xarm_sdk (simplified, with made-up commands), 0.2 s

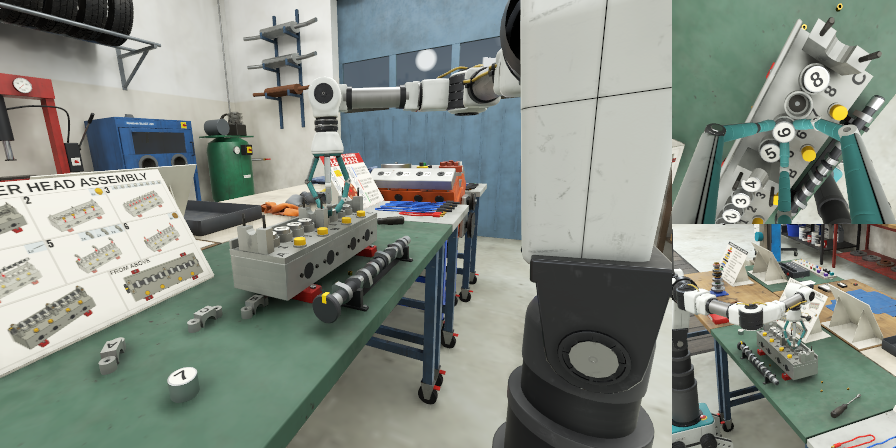R 531 -346 918, 0 0 -100, -100 -5 -1, 29, tips 0 -21 198, 18 11 198, -17 11 199. Base. Camera 49 368 1083, 53 -82 -23, -84 -54 -4
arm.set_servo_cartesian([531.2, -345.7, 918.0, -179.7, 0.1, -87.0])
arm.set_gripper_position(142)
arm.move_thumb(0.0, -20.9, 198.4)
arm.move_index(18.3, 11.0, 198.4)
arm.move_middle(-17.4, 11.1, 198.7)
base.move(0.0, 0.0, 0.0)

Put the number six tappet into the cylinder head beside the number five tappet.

arm.set_servo_cartesian([531.3, -345.6, 918.1, -179.6, 0.2, -87.0])
arm.set_gripper_position(71)
arm.move_thumb(0.0, -13.9, 196.4)
arm.move_index(8.3, 4.0, 195.4)
arm.move_middle(-7.4, 5.0, 195.7)
base.move(0.0, 0.1, 0.0)
